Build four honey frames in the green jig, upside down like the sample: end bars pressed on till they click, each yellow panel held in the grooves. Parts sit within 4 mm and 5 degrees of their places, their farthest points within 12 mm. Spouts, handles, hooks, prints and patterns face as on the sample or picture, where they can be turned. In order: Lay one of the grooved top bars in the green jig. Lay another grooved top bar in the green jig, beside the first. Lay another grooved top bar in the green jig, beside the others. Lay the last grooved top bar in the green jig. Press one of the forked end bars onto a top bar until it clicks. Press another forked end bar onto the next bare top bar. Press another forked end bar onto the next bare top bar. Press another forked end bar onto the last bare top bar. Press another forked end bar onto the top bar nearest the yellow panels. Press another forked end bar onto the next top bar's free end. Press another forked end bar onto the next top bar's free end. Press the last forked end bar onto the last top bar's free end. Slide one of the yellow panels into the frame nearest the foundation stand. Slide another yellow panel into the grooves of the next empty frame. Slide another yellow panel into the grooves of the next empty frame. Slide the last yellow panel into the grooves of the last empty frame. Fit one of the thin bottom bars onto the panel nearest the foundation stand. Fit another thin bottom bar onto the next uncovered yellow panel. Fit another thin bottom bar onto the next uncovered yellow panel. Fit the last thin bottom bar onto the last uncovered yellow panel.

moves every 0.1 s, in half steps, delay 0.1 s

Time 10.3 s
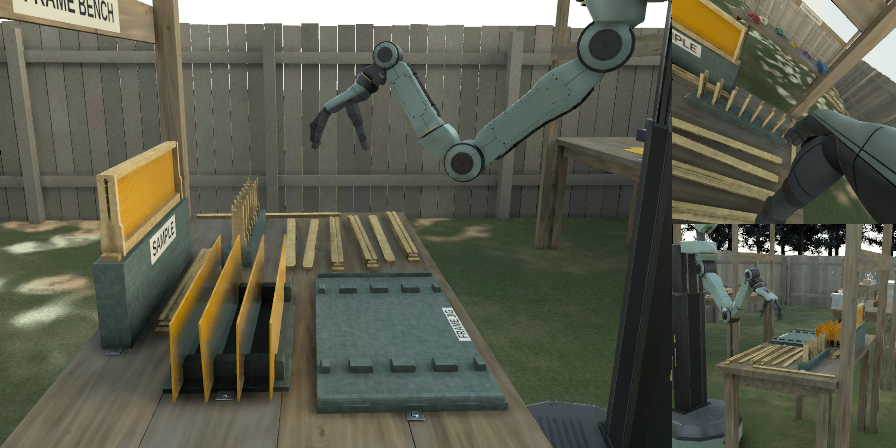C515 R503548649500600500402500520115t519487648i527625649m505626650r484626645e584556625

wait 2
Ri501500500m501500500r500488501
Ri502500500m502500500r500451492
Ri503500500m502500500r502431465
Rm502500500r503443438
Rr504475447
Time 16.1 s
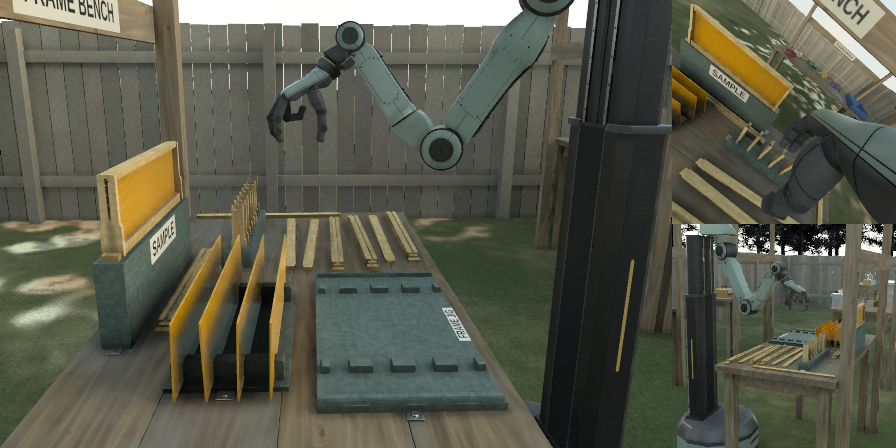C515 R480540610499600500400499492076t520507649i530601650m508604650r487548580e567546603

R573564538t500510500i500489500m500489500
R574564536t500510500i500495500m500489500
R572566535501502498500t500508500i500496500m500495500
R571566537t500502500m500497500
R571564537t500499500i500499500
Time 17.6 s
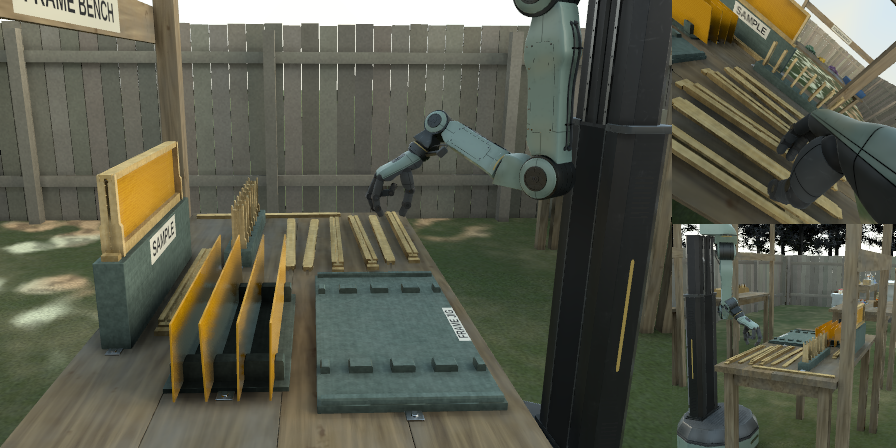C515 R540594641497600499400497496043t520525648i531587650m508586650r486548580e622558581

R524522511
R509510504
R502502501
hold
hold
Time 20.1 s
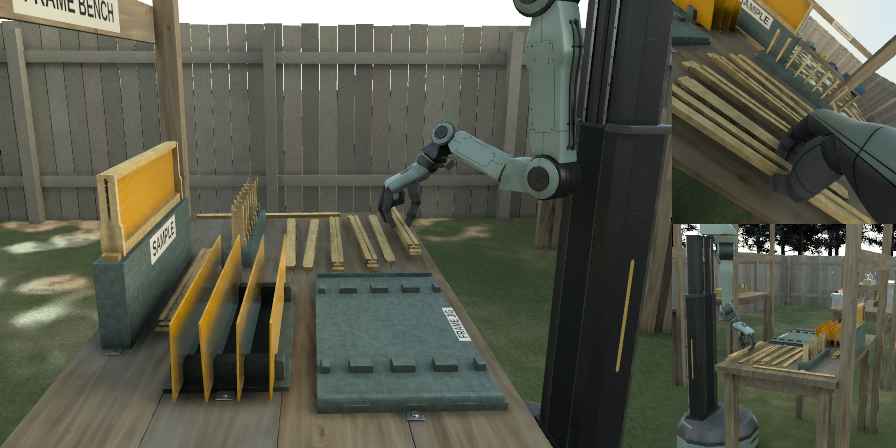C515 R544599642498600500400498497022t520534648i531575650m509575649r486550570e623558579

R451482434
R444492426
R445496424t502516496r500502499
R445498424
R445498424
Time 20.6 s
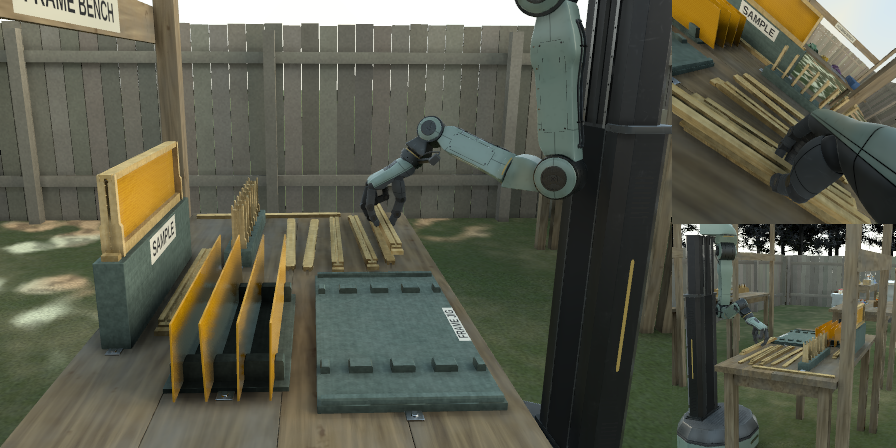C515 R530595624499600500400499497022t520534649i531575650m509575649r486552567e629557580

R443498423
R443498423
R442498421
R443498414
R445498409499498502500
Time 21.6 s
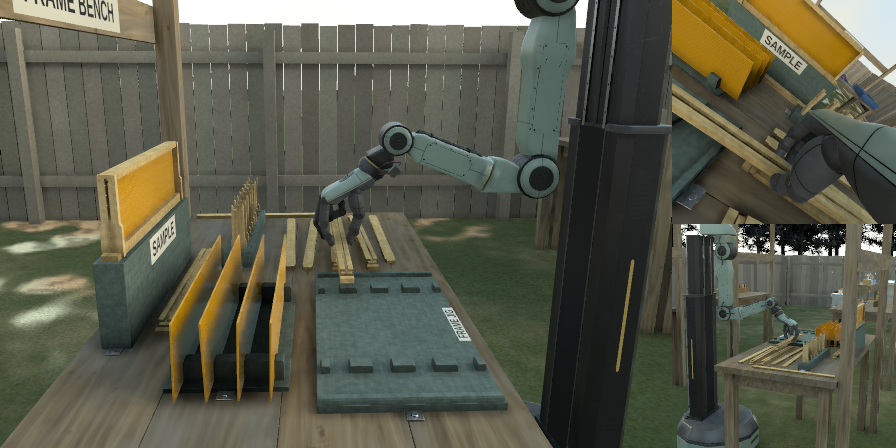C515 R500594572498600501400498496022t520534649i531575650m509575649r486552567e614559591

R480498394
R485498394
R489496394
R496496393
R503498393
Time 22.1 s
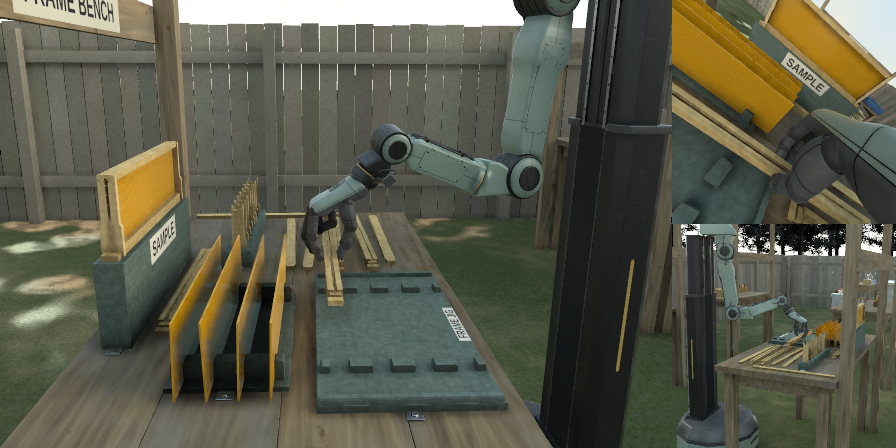C515 R497593545498600501400498496022t520534649i531575650m509575649r486552567e605558586

R506496395
R508496396
R509496394
R508496391
R507498393
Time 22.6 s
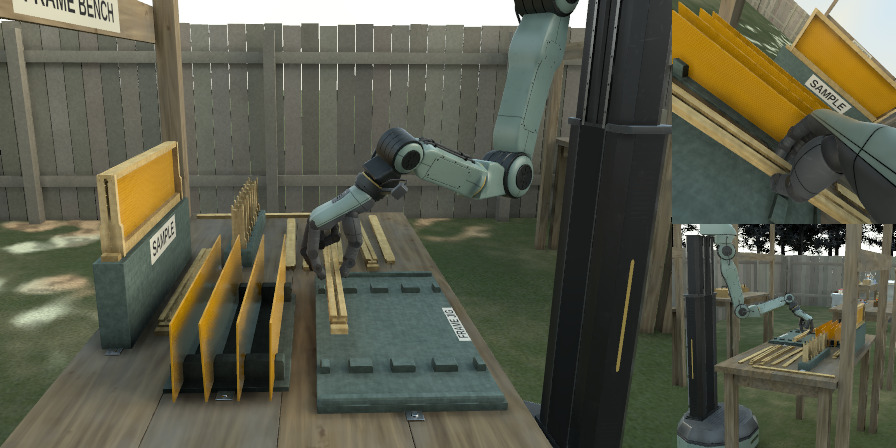C515 R498593515498600501400498496022t520534649i531575650m509575649r486552567e596556575

R507500398t503517495i499492498
R507506408
R507514428
R506520459
R503520484
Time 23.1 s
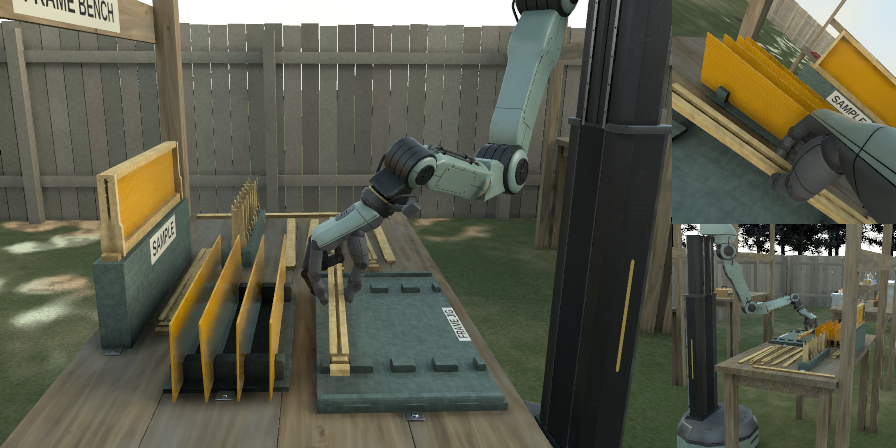C515 R500595491498600501400498496022t521535648i531576650m509575649r486552567e588550561

hold
hold
hold
R499500502498500499500
R497502501
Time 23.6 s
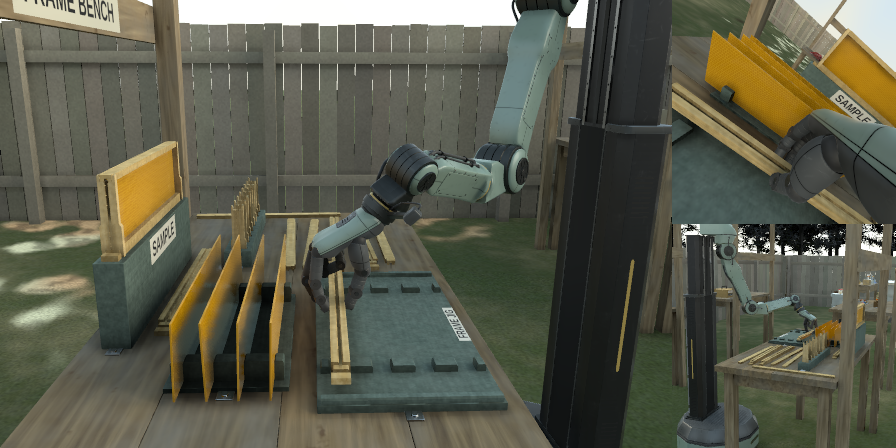C515 R500597490498600500400498496022t521535648i531576650m509575649r486552567e588550560

R496508500497498501500
R496514498
R497520501500498500500
R497522501500498500500t501516495
R500520500
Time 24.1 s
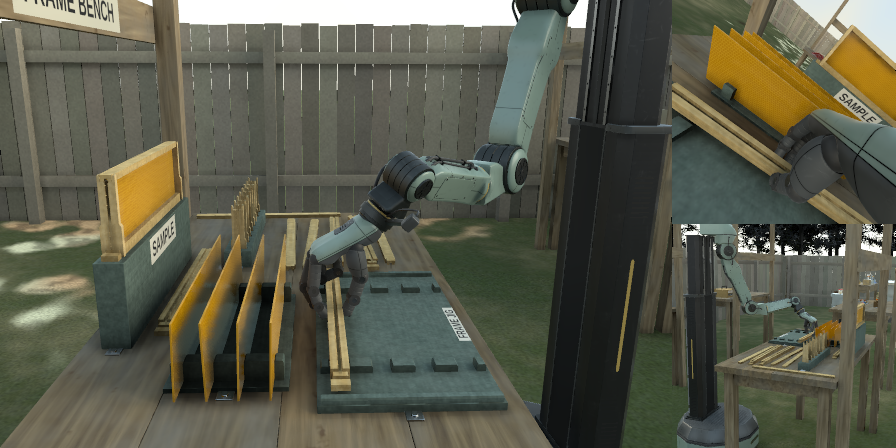C515 R499601490498600499400498495022t521535648i531576650m509575649r486552567e588550560

R500516500
R500508500
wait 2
R500500500t500511497i499494498m499495498
R500498500t500502500i500499500m500499500
Rt500499500i500501500m500501500
R500496500
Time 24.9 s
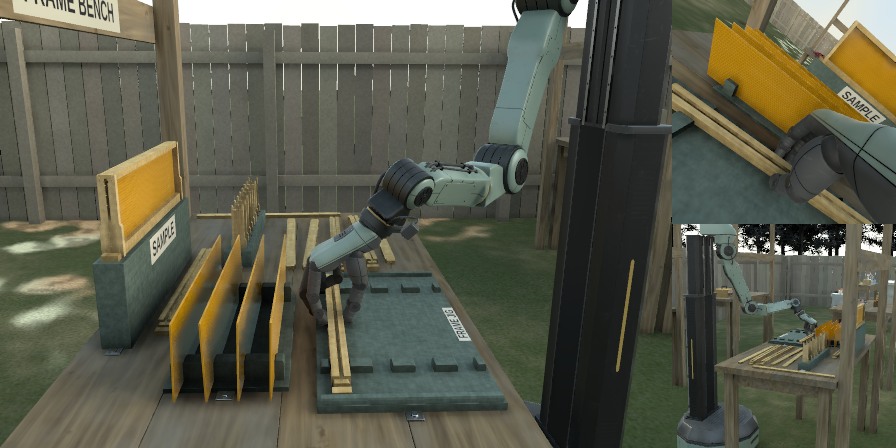C515 R499603490498600499400498494024t521533649i531576650m508576650r486552567e588550561

R500486500i500501500m500501500
R500470500t500500499i500501500m500501500
R500442500t500497500i500504500m500504500
R500418500i500505500m500505500r500498503
R500408500t499498501r500497507
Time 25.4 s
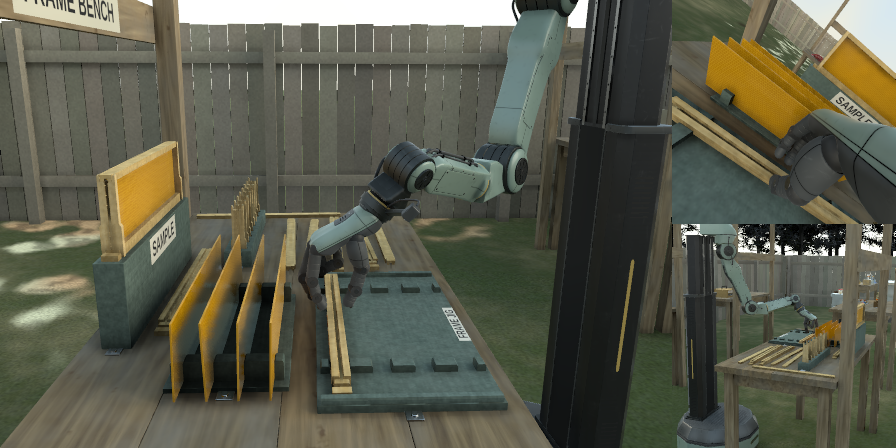C515 R499593490498600498400497494030t521531648i531579650m509579650r486552567e588550560

R500412500r500497508
R498434499r500498507
R498460499r500499505
R499482502
R500494500r500500502
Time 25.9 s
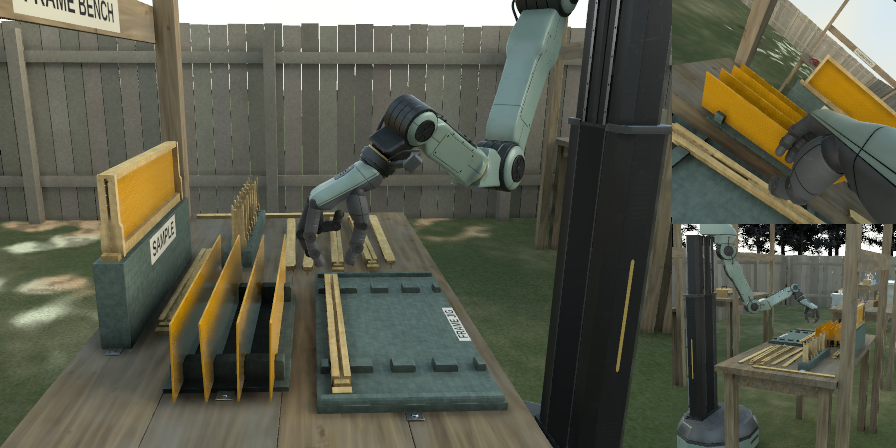C515 R499576490498600498400498494034t520530649i531582650m509582650r487548578e585548557

hold
hold
Ri499501500
Rt518508500i501515501m500506502r500500502
Rt546528491i503546495m500528505r500499518
Rt559551473i503572478m499566497r496530556
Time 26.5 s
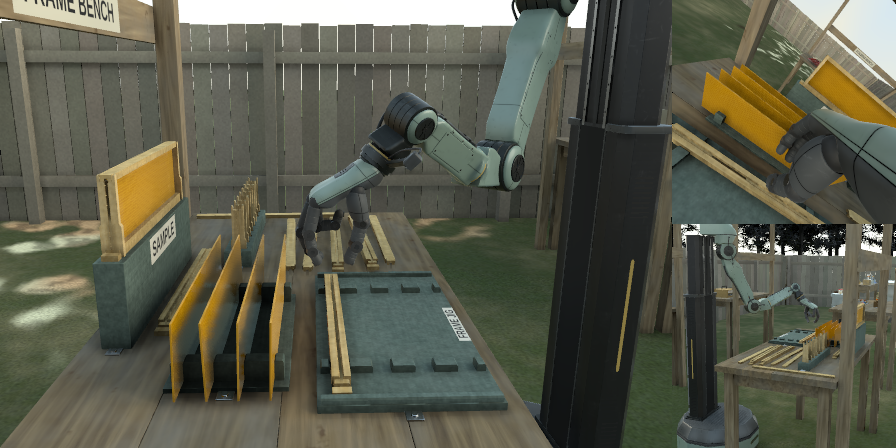C515 R499576490498600499400498494037t532534649i532592651m509586651r487548581e585548557

Rt541566455i502566469m498581479r492591555
Rt501568448i500539473m497567467r492616518
Rt490543465i500515486r495591477
Rt488520484i500504496m499507493r500530484
Rt493503500i501496504m500487511r500505495
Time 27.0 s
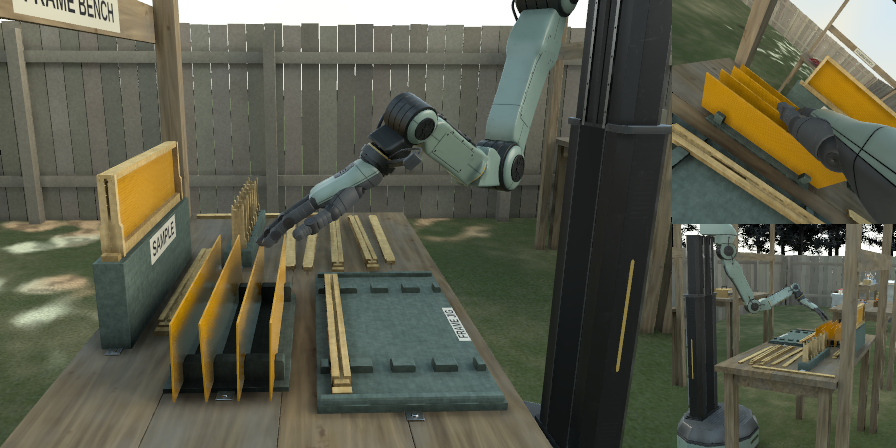C515 R499575489498600499400498494036t575621590i534669619m506682624r478667623e585548557

Rt493492512i502488511m500435528r502467519
Rt487483519i502474520m501384498r505407511
Rt475477519i502470520m501391446r508385463
Rt473483512i500478513m500440432r507421432
Rt475495503i500490505r503476442
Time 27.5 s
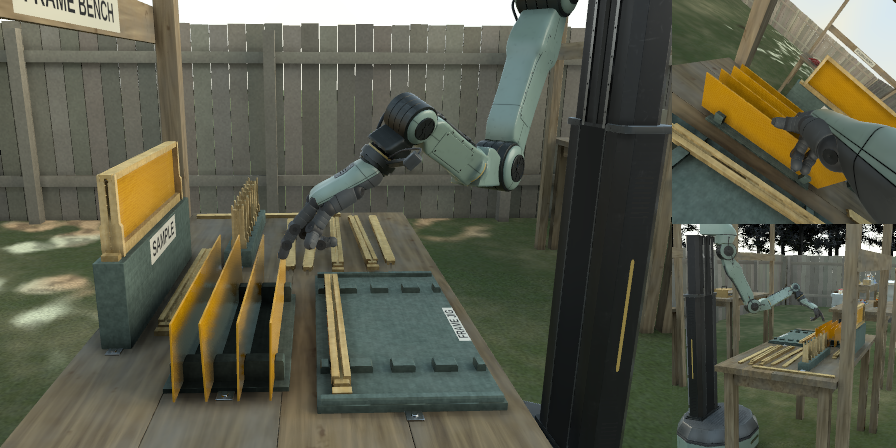C515 R499576490498600499400498494000t562600614i537639641m506551606r486552613e585548557

Ri500495502
Rt500492497m500500493r500502492
R499500502t500496499m500501494
R491500509
R481498518
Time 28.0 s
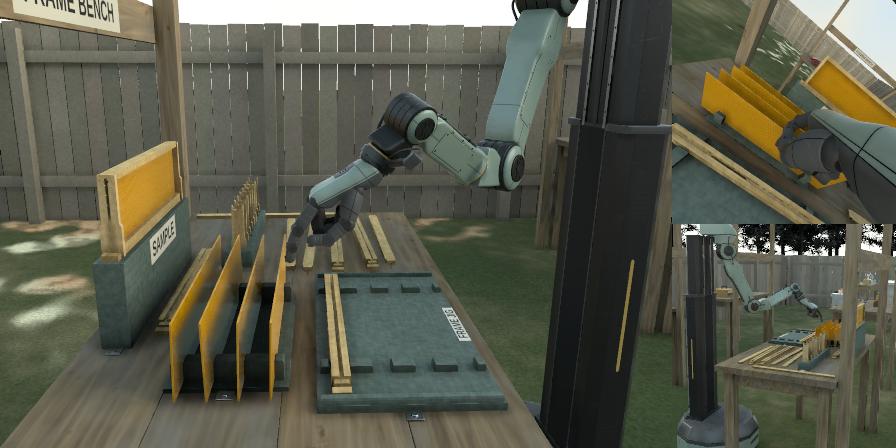C515 R499576490498600499400498494000t542594613i537632645m507548578r487546571e585548557

R465496532
R448494546
R435494560
R429494569
R425494571501502498500
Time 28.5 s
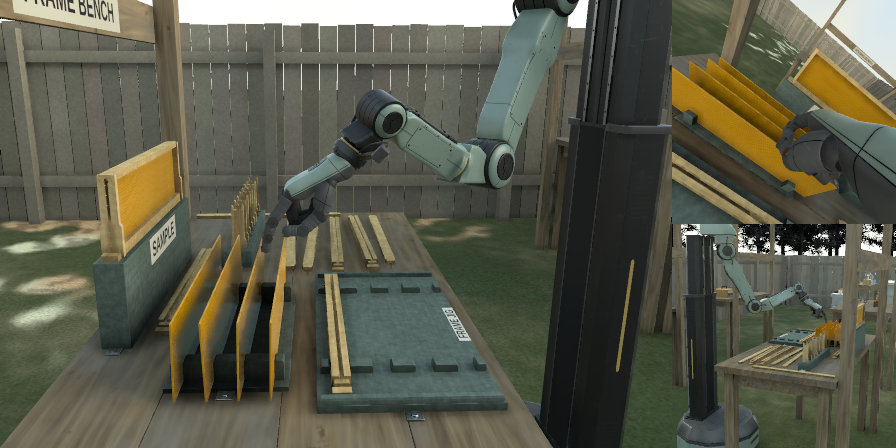C515 R484574504498600498400498494000t542594613i537632645m507548577r487546571e578547562

R425492571
R424492571
R424494571
R425492571
R426494570502502501500
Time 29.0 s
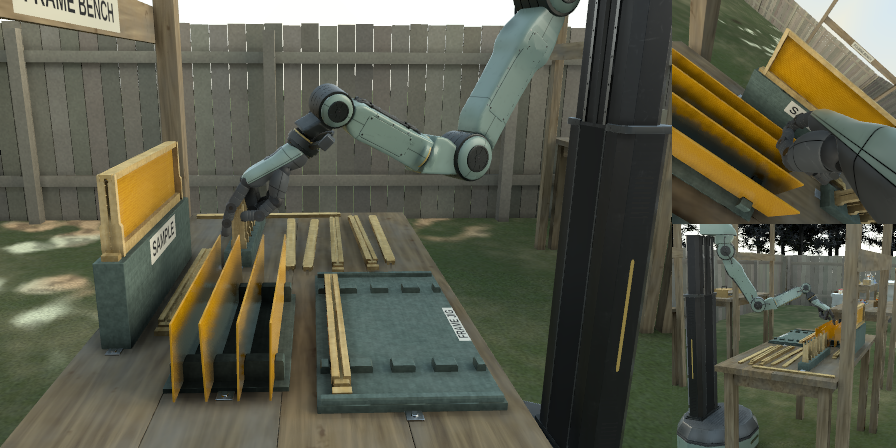C515 R465573522500600499400499495000t542594613i537632645m507548577r487546571e569544566

R426500570
R426508570
R430526567
R436544559500500500500
R449566549
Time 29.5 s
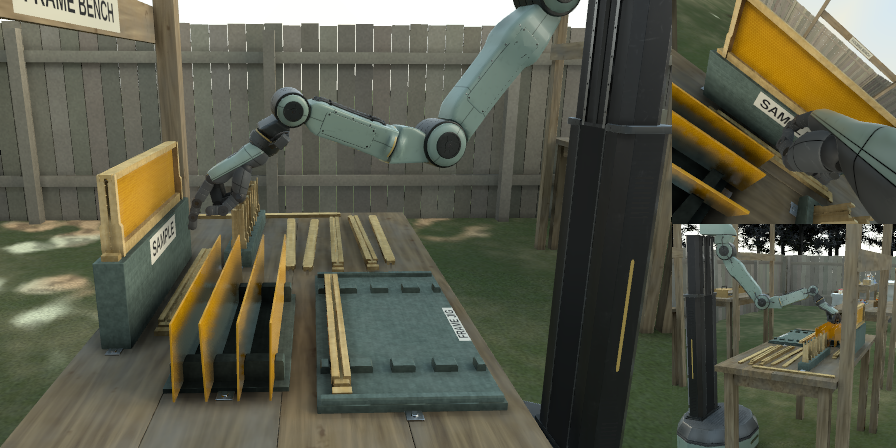C515 R445576541500600500400500496000t542594613i537632645m507548577r487546571e556538572

R462582535
R477586520501502503500
R489576510
R497556503
R500534500
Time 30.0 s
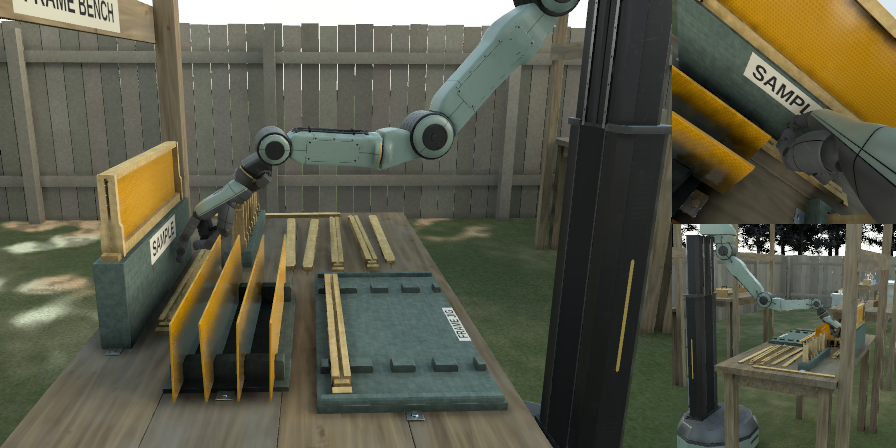C515 R437597549501600500400501496000t542594613i537632645m507548577r487546571e550534575

R503516499
hold
hold
hold
hold
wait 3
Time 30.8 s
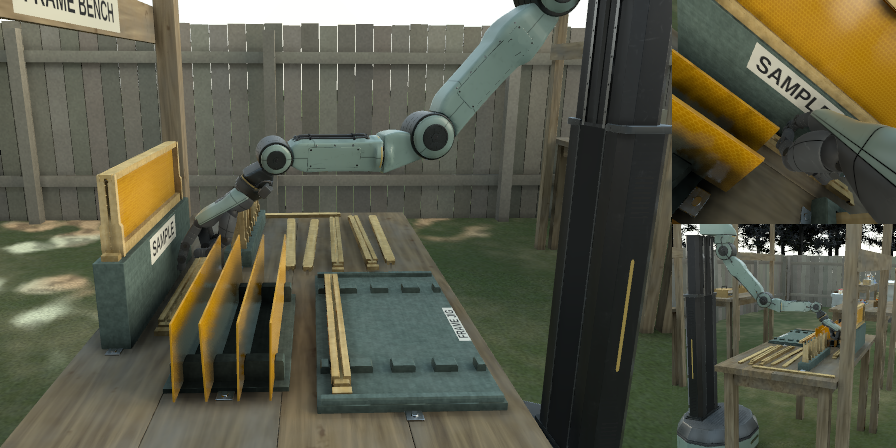C515 R437600549500600500400500496000t542594613i537632645m507548577r487546571e550534575

hold
hold
hold
hold
R500500500
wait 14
R492508498
R487518499
R489524499
R496528500
R506522501
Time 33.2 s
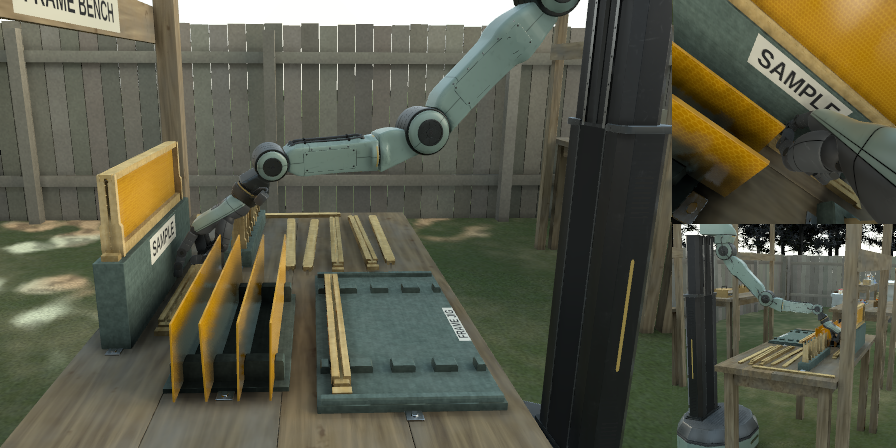C515 R435604548500600500400500496000t542594613i537632645m507548577r487546571e547531574

R517514501500500500500
R527506499
R533502500
R532500502i500499501
R523494502
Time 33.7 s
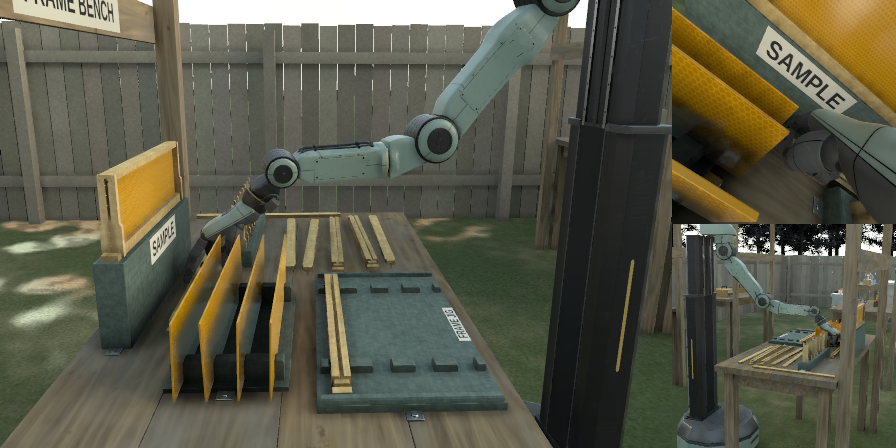C515 R441607549500600500400500496000t542594613i537632645m507548577r487546571e553536575

R511488501
R500482500
R498488499
Ri500501500
hold
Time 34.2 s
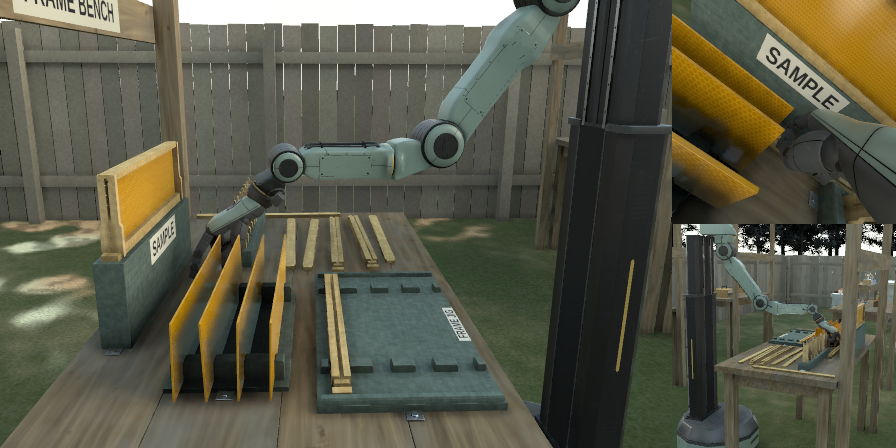C515 R443604549500600500400500496000t542594613i537632645m507548577r487546571e556539576

hold
R500492500
R500486500
R500490500
R500496500
hold
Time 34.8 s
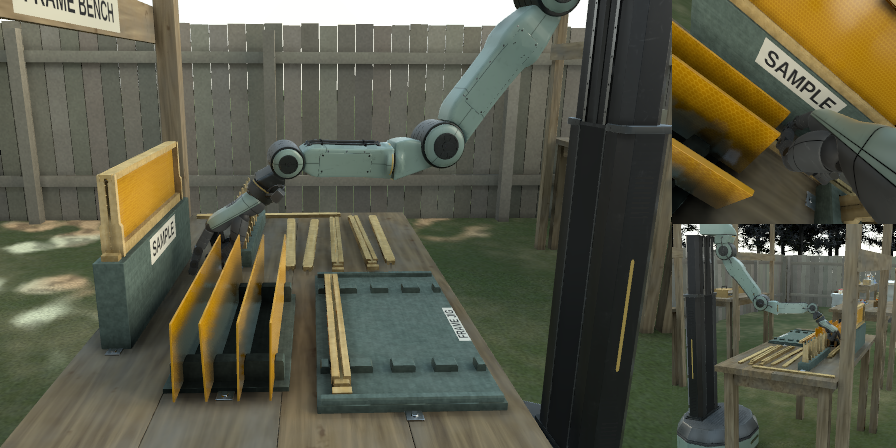C515 R443602549500600500400500496000t542594613i537632645m507548577r487546571e556539576

hold
Rt500499501
Rt499492510i499499501m500499505
Rt496466529i497497502m499499525r500500501
Rt489433536i495495503m500531561r500501504
Rt485417525i495494503m501570564r500501506
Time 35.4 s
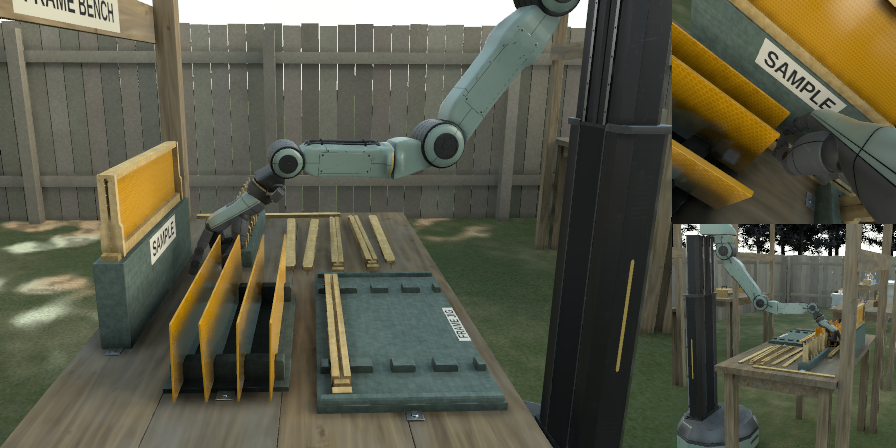C515 R443602549500600500400500496000t540573634i535631647m507545596r487546572e556539576

Rt483431507m502567540r500501505
Rt488458496m501541509r500502505
Rt493481495m500520499
hold
R498500499t499503500i500497501m500497500
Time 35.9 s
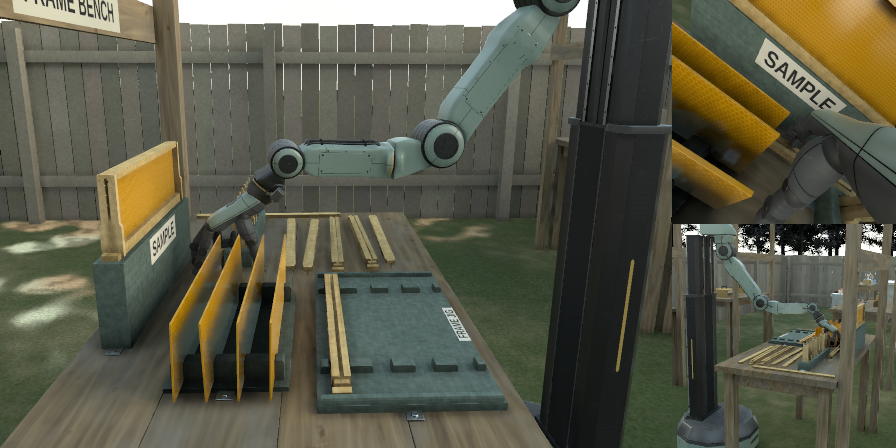C515 R443602549500600500400500496115t520489648i531625649m508622650r487548580e556539576

R491498496499500502500t500508501i500493501m500489500
R479494493500498504500t500510501i500490500m500488500
R463490485501498507500t500510500i500490499m500490500
R452486480499500511500t500510500i500491499m500490500
R457488483498500510500t500511500i500491500m500489500
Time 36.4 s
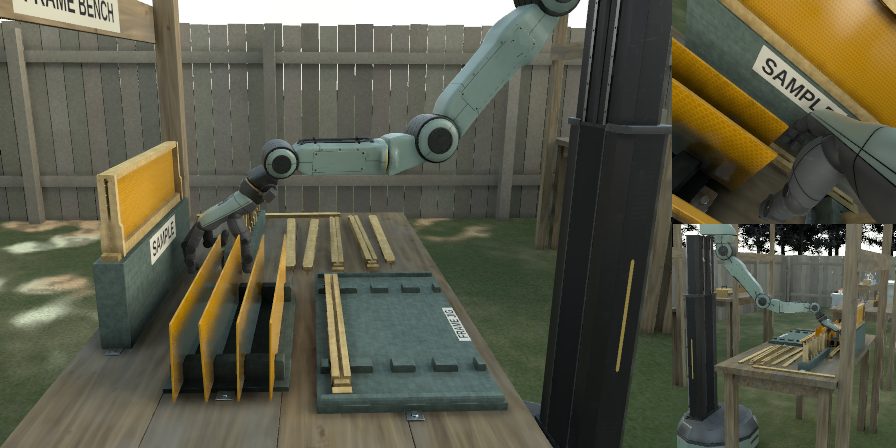C515 R436600546496600500400496495091t520501649i531612650m508609650r487548580e553536574

R473492487499498506500t500511500i500490500m500489500
R485496493t500511500i500489500m500489500
Rt500511500i500489500m501491500
Rt500510500i500490500
R500500500500500500500t500509500i500490500m500495500
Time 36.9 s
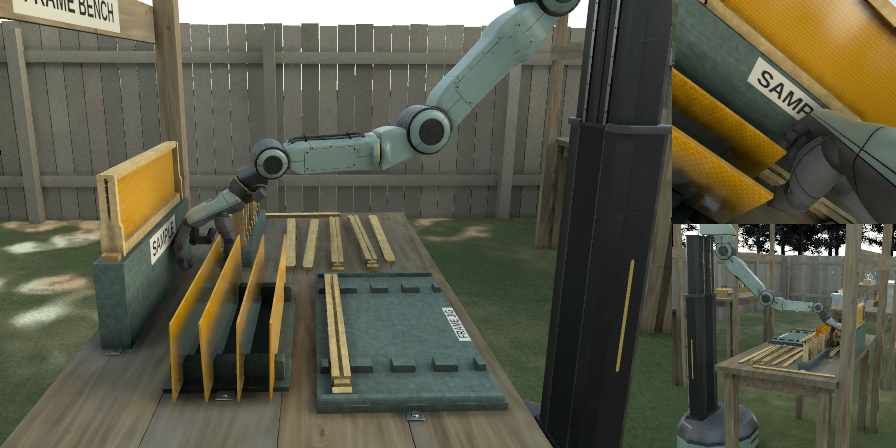C515 R431599544492600500400492495057t519518649i531596650m508591650r487548580e547531573

Rt500502500i500496500m500496500
R502500501t500502500i500496500
Ri500500501m500499500
Rt500506499i500497500m500497499r500500498
Rt500501500i500499500m499500500r499500500
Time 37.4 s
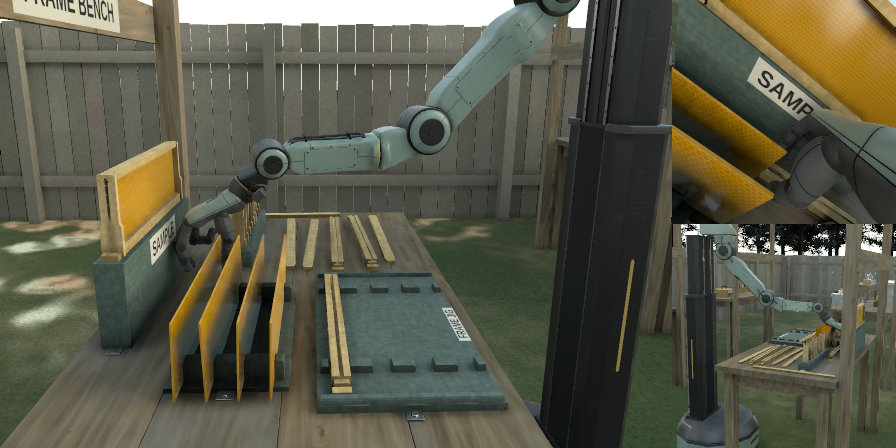C515 R431599544492600500400492495043t520525648i530588650m508586649r487548579e548531573

Rt500503500i500497500m500499500r500500499
Rt500499500i500499500m500501500r500500501
Rm500501500
Rt500499500i500501500
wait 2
R498508499t500502500i500497500m500498500
R497518501t500504500i500495500m500496500
R496526500t500504500i500495500
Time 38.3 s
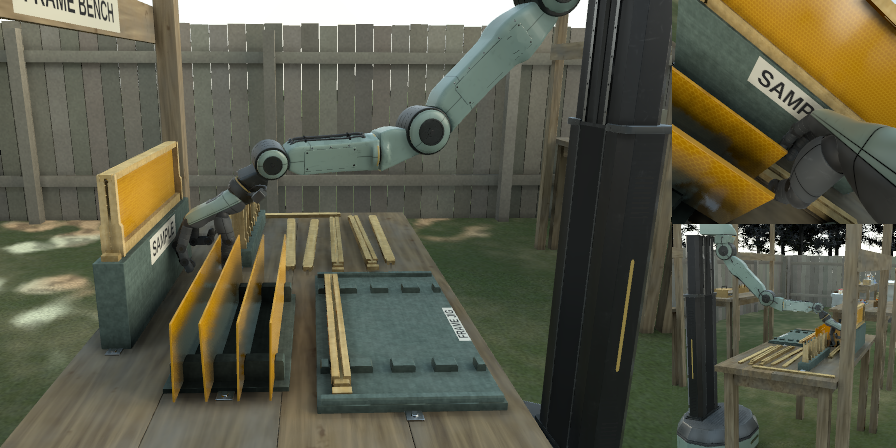C515 R431600544492600500400492495041t520526648i530586650m508586649r486548580e547531572

R496530500t500504500i500495500m500496500
R496522500t500503500i500495500m500496500
R500516500t500503500i500495500m500496500
Rt500503500i500495500m500496500
Rt500503500i500499500m500496500
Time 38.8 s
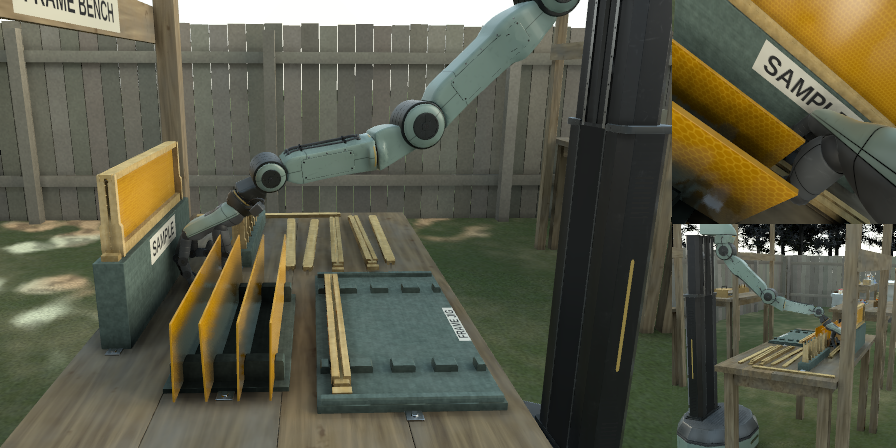C515 R430606544492600500400492495028t520532648i531578650m508580649r486548580e544528572

Rt500499500m500496500
Rm500496500
Rt500506499i500495499m500499499r500500499
Rt501514497i499493498m500497498r500500497
Rt501518496i499491498m500495498r500500496
Rm500494498r500500496
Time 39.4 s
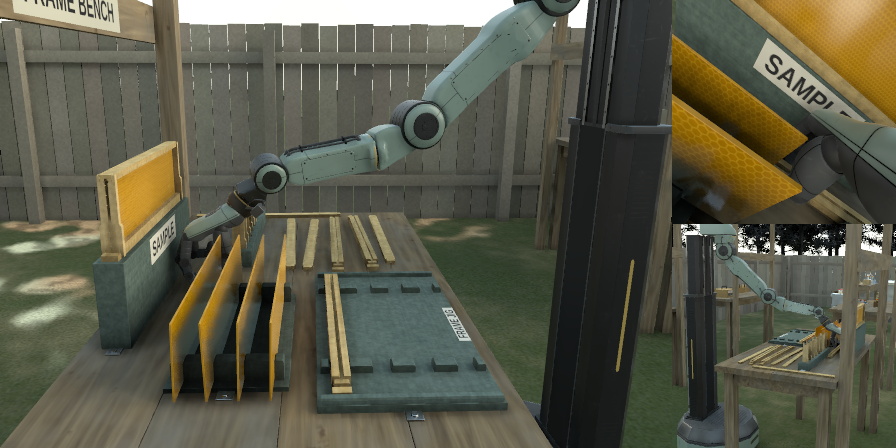C515 R430606544492600500400492495023t520533648i531575650m508576649r486548579e544528572

R500498500i499490498m500493498r500500497
R500488500i499490497r500500497
R500474500r500501497
R500450500
R503430499i498491497r500501497
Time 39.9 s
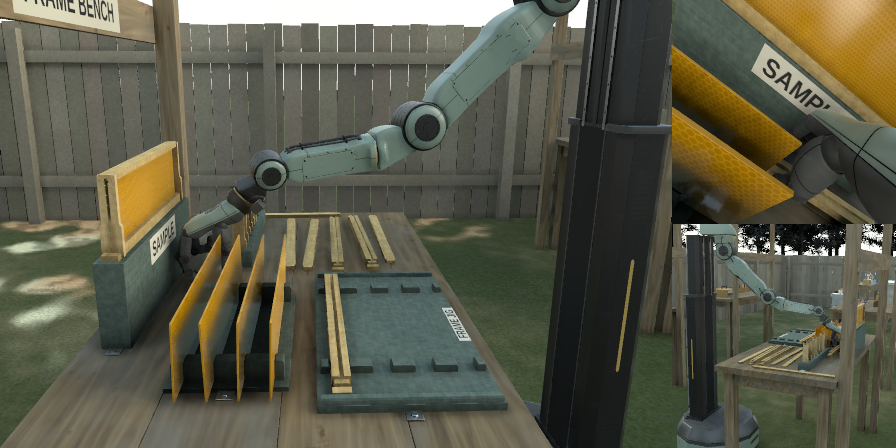C515 R430603544492600499400492495022t520534649i531575650m508575649r486549573e545529572

R506418496
R510414493t502516495r500501497
R515412491
R521410488
R531414481t503516496r500501499
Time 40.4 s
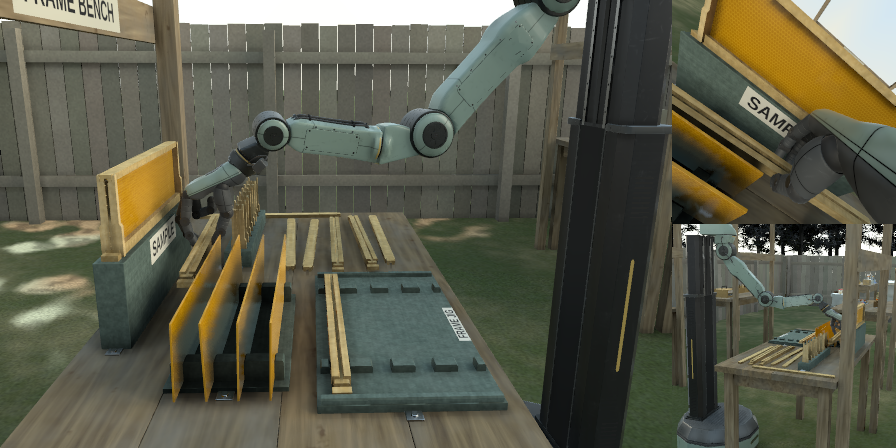C515 R432581543491600499401491495022t519534648i531575650m508575650r486550569e550533572

R542420475
R556432464
R568446457
R580470451
R586488447
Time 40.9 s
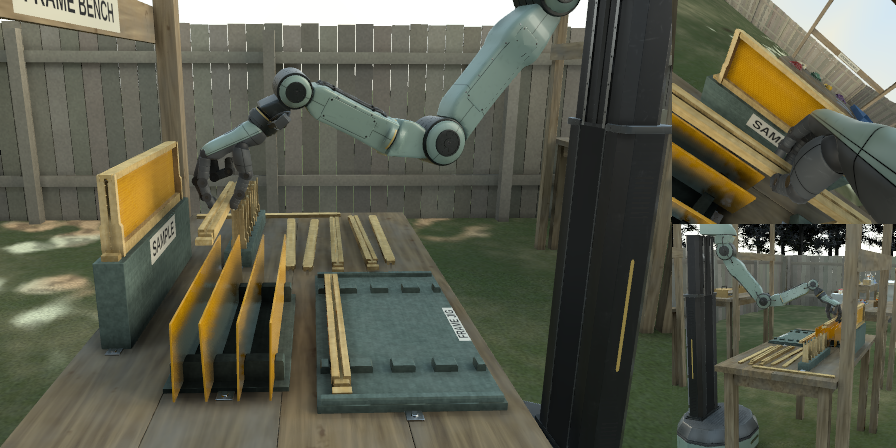C515 R445561534491600499401491495022t520534648i531575650m508575650r486551568e556537569

R589504444
R589514444
R589526446501502498500
R587532445
R586538447
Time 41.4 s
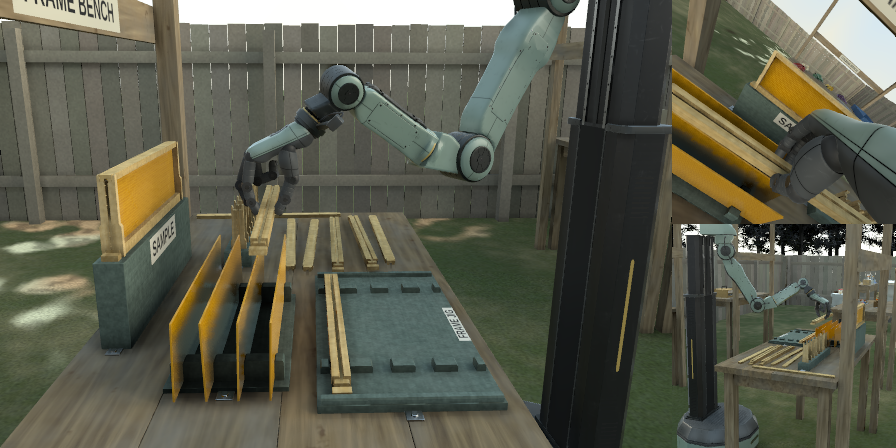C515 R469563519491600500401491496022t520534648i531575650m508575650r486551568e571545565

R583542448
R580544451
R579546453
R577550452
R577554452
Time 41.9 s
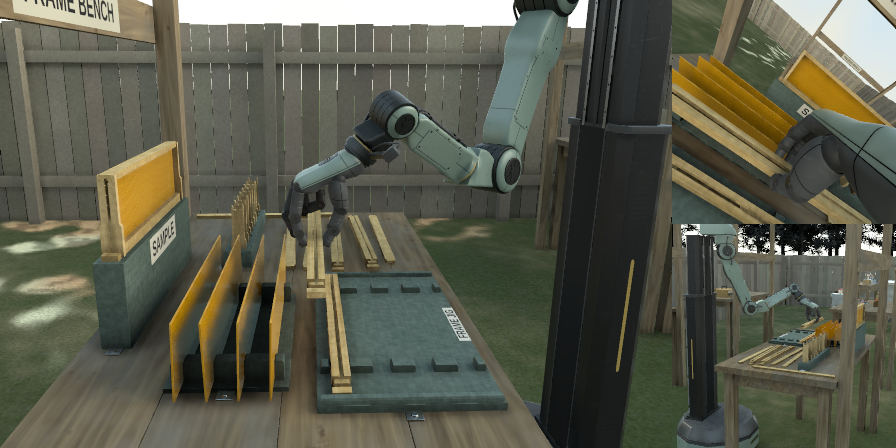C515 R492574505491600500400491496022t520534648i531575650m508575650r486551568e587551565

R576556454
R574556455
R562556460
R548554472
R527544484
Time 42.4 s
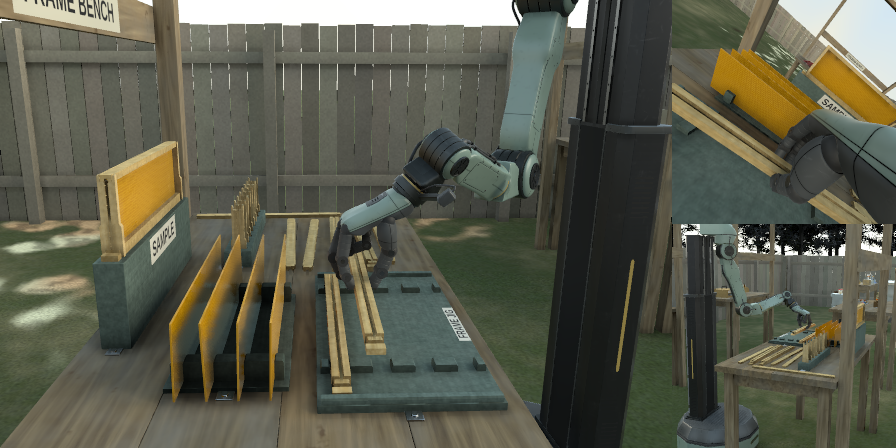C515 R513590492491600500400491496022t520534648i531575650m508575650r486551568e597554566

R511528494498502499500
R503514499
hold
hold
hold
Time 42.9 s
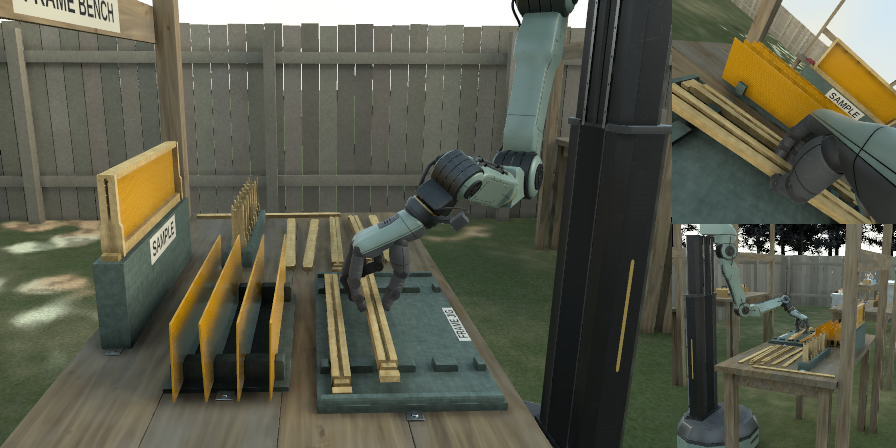C515 R516597490492600500400492497022t520534648i531575650m508575650r486551568e599555567

R498506499500498500500
R494514499
R496520500
R498520499
R500520500
R500516500
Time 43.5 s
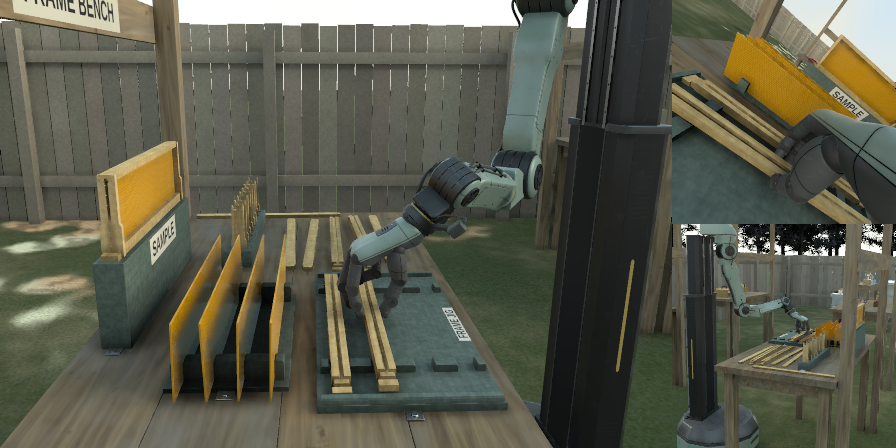C515 R515601490492600500400492496022t520534648i531575650m508575650r486551568e599555567

R500508500
hold
hold
Rt501508499i500496499m500497499
R500498500t500499500i500499500m500499500
Ri500501500m500501500
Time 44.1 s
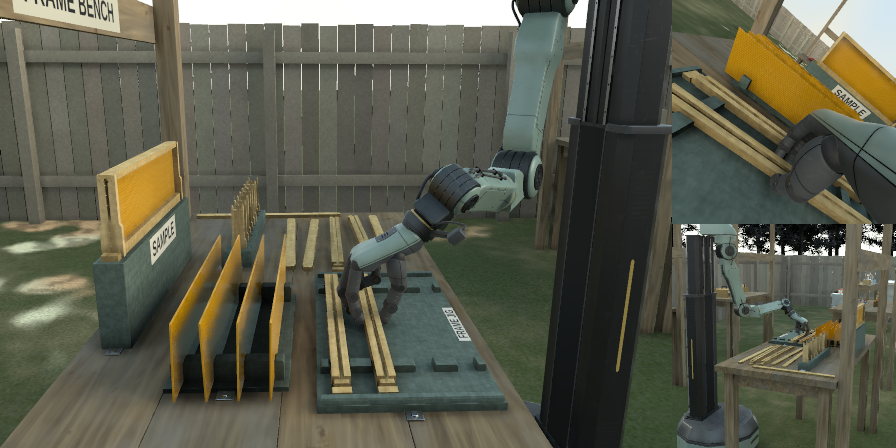C515 R515603490492600499400492496023t520533649i531575650m509575650r486551568e599555567

R500498500
R500488500t500500499i500501500m500501500
R499476502i500501500m500502500
R499456506t500496500i500505500m500504500
R500444515m500505500r500499502
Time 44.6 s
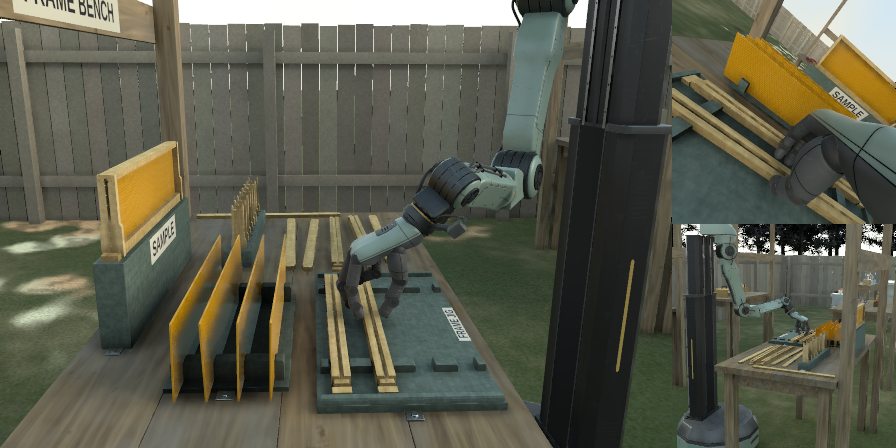C515 R515598490491600499400491496029t520531648i531578650m509578650r486551568e599555567

R496456538501500498500t500499501i500505500r500498506
R491478562i500502500r500499506
R489494585r500499507
R488504598r500499506
R488506602501500498500
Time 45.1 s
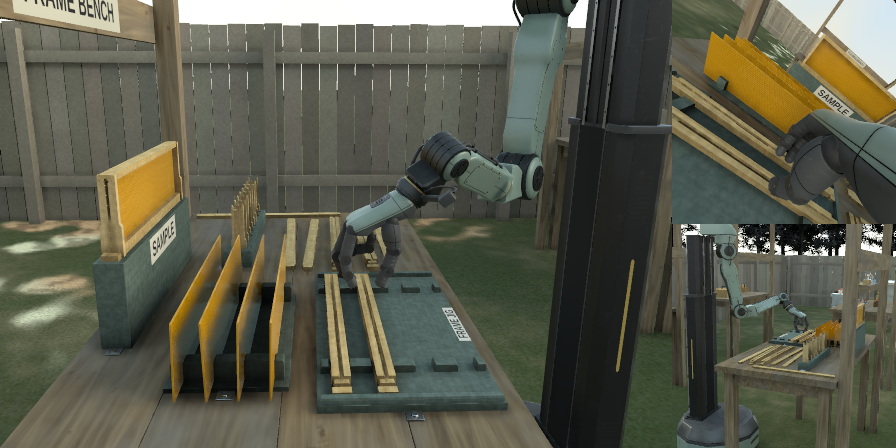C515 R514592506492600499400492496034t520530649i531582650m509582650r486549576e602556574

R488506602
R488508602r500500501
R488508602501502498500
R488506602
R488506602
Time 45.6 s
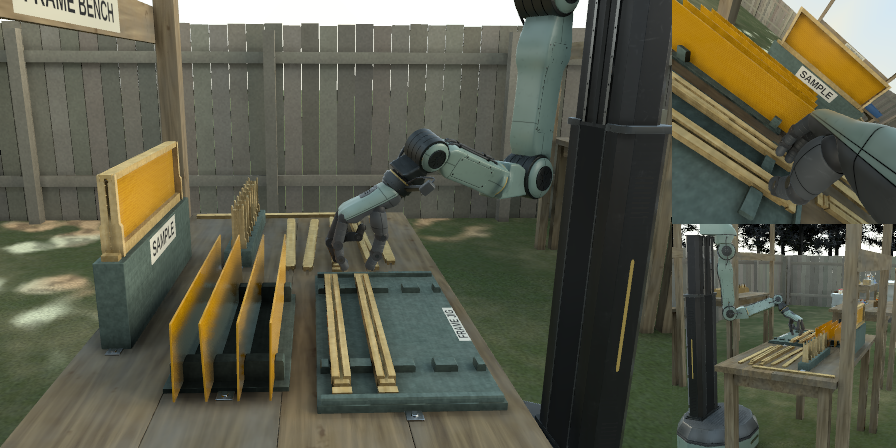C515 R511593535494600499400494496034t520530649i531582650m509582650r486549579e611559588

R488508602
R489508601
R489506601501502498500
R488506602
R488506602
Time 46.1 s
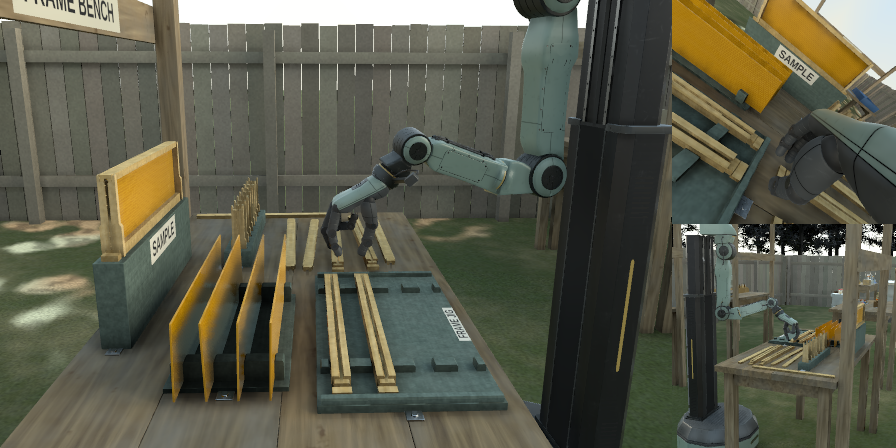C515 R507595563495600499400495497034t520530649i531582650m509582650r486549579e621559593

R488508602503500499500
R488508602
R486506602503502499500
R486506602
R489506601
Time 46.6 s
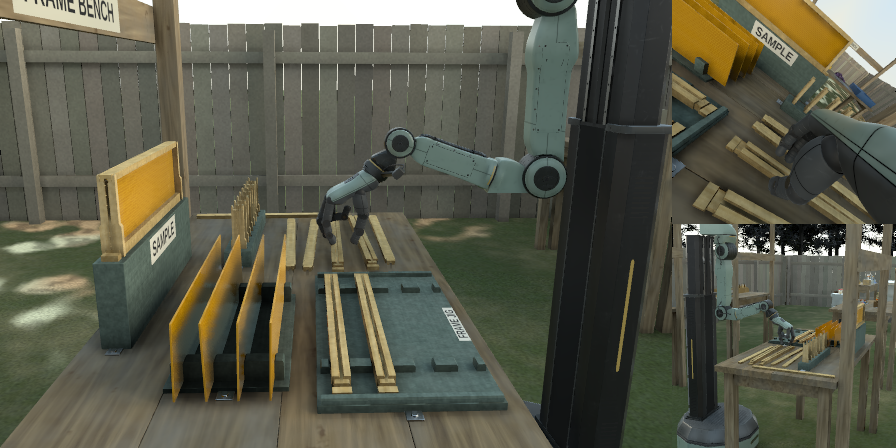C515 R504597592496600499400496497034t520530649i531582650m509582650r486549579e621559591

R488506602501502498500
R487506600
R489506592503500499500
R491506577
R493502554
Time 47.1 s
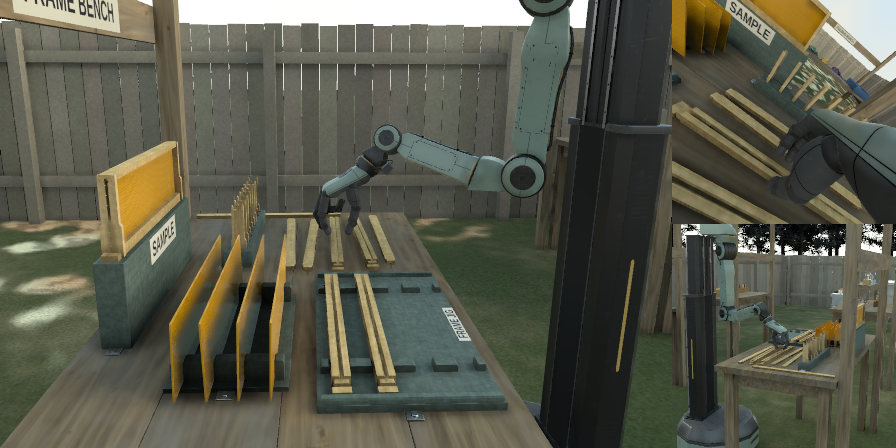C515 R501599619497600499400497497034t520530649i531582650m509582650r486549579e612559592

R497500531
R500500513
hold
hold
hold
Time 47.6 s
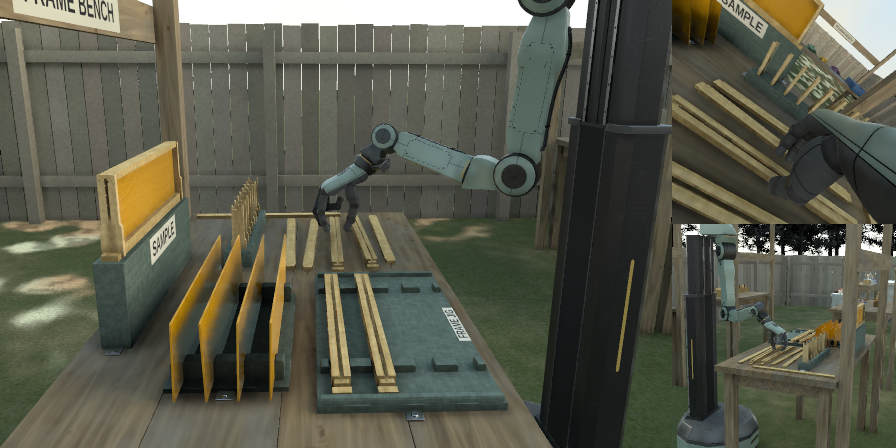C515 R501599626497600500400497497034t520530649i531582650m509582650r486549579e608559594

R498508499
R496518498501502498500
R496526498
R496530498
R498524499
